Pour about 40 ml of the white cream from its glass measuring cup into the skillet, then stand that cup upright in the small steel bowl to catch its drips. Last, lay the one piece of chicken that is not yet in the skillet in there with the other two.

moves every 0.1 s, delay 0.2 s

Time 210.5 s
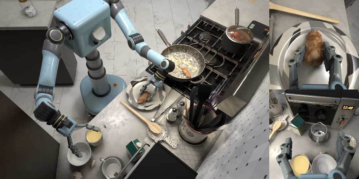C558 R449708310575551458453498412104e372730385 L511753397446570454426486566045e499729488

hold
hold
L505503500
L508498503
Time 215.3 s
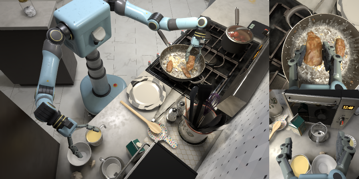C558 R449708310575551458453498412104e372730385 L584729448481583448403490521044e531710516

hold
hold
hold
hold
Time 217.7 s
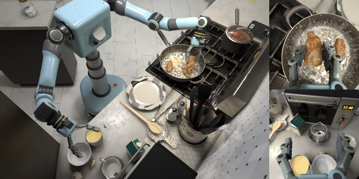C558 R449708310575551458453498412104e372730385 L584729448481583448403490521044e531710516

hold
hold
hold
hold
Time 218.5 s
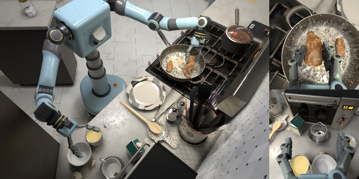C558 R449708310575551458453498412104e372730385 L584729448481583448403490521044e531710516

hold
hold
hold
hold
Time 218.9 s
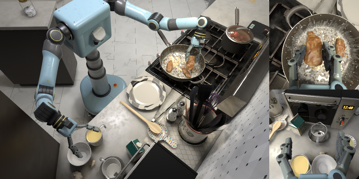C558 R449708310575551458453498412104e372730385 L584729448481583448403490521044e531710516

hold
hold
hold
hold
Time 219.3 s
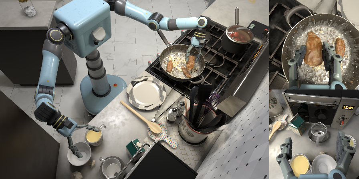C558 R449708310575551458453498412104e372730385 L584729448481583448403490521044e531710516

hold
hold
hold
hold
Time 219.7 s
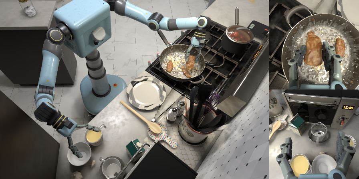C558 R449708310575551458453498412104e372730385 L584729448481583448403490521044e531710516

hold
hold
hold
hold
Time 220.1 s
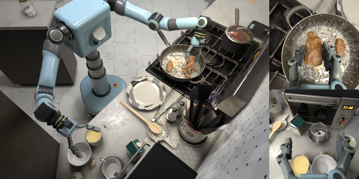C558 R449708310575551458453498412104e372730385 L584729448481583448403490521044e531710516

hold
hold
hold
hold
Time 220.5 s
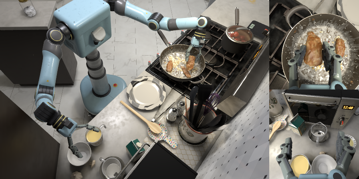C558 R449708310575551458453498412104e372730385 L584729448481583448403490521044e531710516

L502502503
L506506505
L511512510
L515516513
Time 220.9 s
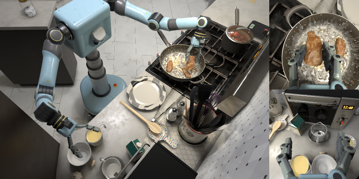C558 R449708310575551458453498412104e372730385 L584730448481583448403491521044e531710516

L514519512
L510519509
L505517504
L502514502
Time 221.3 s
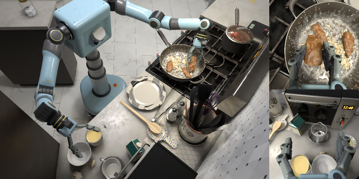C558 R449708310575551458453498412104e372730385 L590737452480583448403490521044e533709519

L500511501
L499509501
L500508500
L500506500
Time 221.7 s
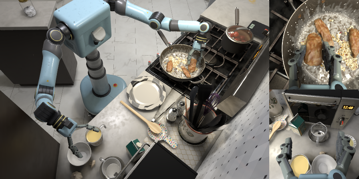C558 R449708310575551458453498412104e372730385 L591743453480583448403490521044e533711520

hold
L499501501
hold
hold
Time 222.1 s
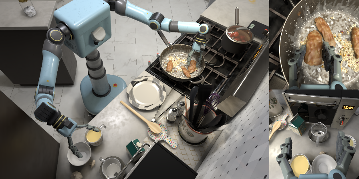C558 R449708310575551458453498412104e372730385 L591745453480583448403490521044e533713520

hold
L500499500500500500520
hold
hold
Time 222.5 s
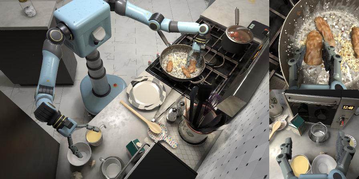C558 R449708310575551458453498412104e372730385 L591745453481583448403490521044e533714520

hold
L500498501
L500494502
L501488504
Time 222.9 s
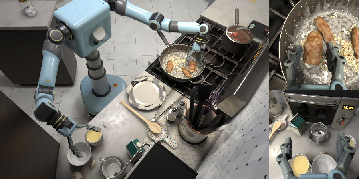C558 R449708310575551458453498412104e372730385 L591745453480583448403490521064e533713520

L502480506
L502473507
L501469507
L498468504
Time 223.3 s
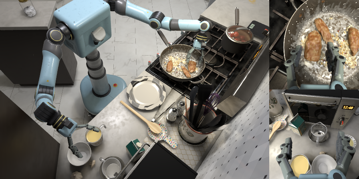C558 R449708310575551458453498412104e372730385 L591739455481583448403490521064e534711520

L492466497
L485464490
L479463484
L477462482
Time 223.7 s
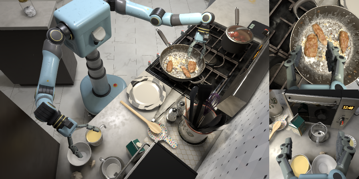C558 R449708310575551458453498412104e372730385 L590726455481583448403491521064e534705520

L475462480
L475463481
L477465482
L481470485
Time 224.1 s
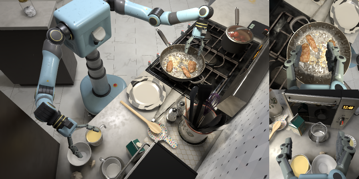C558 R449708310575551458453498412104e372730385 L580711448481583448403491521064e531701515

L487479489
L492487494
L496495498
L499498500
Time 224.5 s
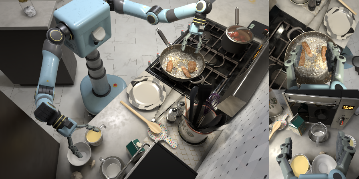C558 R449708310575551458453498412104e372730385 L573700442481584449403491521064e528694510

hold
hold
hold
hold
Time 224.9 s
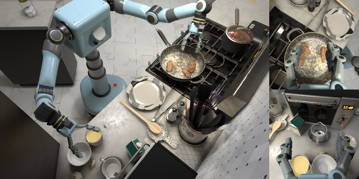C558 R449708310575551458453498412104e372730385 L573700442481583448403491521064e528693510

hold
hold
hold
hold
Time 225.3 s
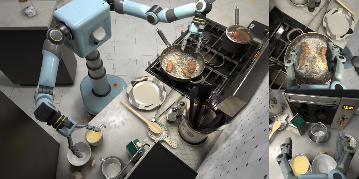C558 R449708310575551458453498412104e372730385 L573700442481583448403491521064e528693510

hold
hold
hold
hold
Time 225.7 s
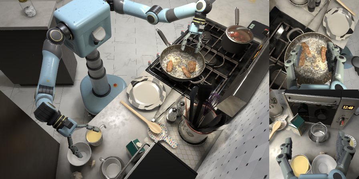C558 R449708310575551458453498412104e372730385 L573700442481583448403491521064e528693510

hold
hold
hold
hold
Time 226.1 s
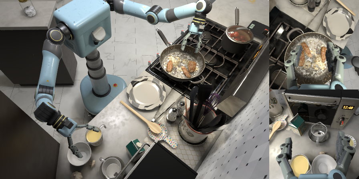C558 R449708310575551458453498412104e372730385 L573700442481583448403491521064e528693510

done
